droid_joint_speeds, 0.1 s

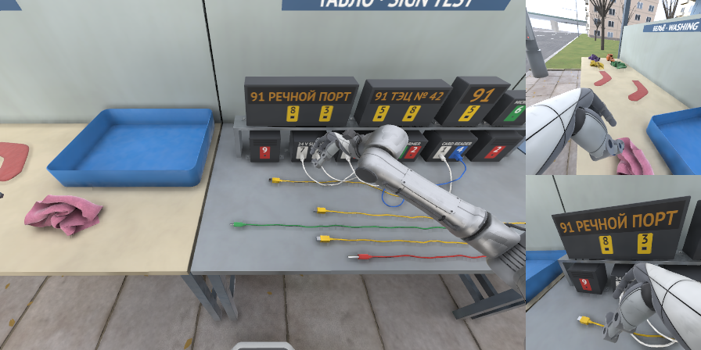R joints 33 50 -37 115 45 -53 75, 669 -161 962, 4 64 -76, 100 -7 0, 15, tips 16 28 122, 18 73 123, 7 47 80, -11 43 71. L joints -12 50 26 132 17 -94 106, 447 639 1045, 64 0 -76, 0 -100 0, 15, tips 15 -28 134, 16 -73 136, 7 -47 80, -11 -43 71. Torso joints 735. Base. Head 0 46. Camera 134 1 1435, 69 0 -72, 0 -100 0

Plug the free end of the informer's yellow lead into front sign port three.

[-0.01, -0.54, -0.24, -0.41, -0.50, 0.11, 0.02, 0.86, 0.000, 0.000, 0.000, 0.000, 0.000, 0.000, 0.000, 0.000, 0.000, 0.000, 0.000, 0.000, 0.00, 0.00, 0.00, 0.00, 0.00, 0.00, 0.00, 0.85, 0.000, 0.000, 0.000, 0.000, 0.000, 0.000, 0.000, 0.000, 0.000, 0.000, 0.000, 0.000, 0.000, 0.000, 0.000, 0.00, 0.00, 0.00]
